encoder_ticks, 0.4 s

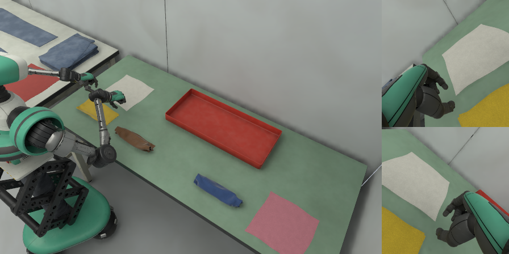R joints 36 30 -42 114 10 -83 48, 531 -104 80, 14 -1 -99, 99 -1 14, 16, tips 15 25 124, 15 69 125, 7 43 74, -10 40 66, -21 39 60. L joints 66 48 -75 113 27 -69 69, 542 123 78, 14 -2 -99, -99 2 -14, 16, tips 15 -25 125, 15 -69 125, 6 -44 74, -10 -40 66, -21 -39 60. Torso joints 253. Base. Camera -229 -1110 1274, 55 36 -76, 57 -82 3
2458,2391,1571,3347,2161,1109,2595,16,15,25,124,15,69,125,7,43,74,-10,40,66,-21,39,60,2796,2597,1196,3331,2360,1263,2829,16,15,-25,125,15,-69,125,6,-44,74,-10,-40,66,-21,-39,60,253,0,0,2048

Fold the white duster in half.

2566,2308,1582,3110,2216,1178,2514,16,15,25,125,15,68,125,6,43,74,-10,40,66,-21,39,60,2840,2471,1210,3077,2449,1329,2704,16,15,-25,125,14,-69,126,6,-44,74,-10,-40,66,-21,-39,60,253,0,0,2048
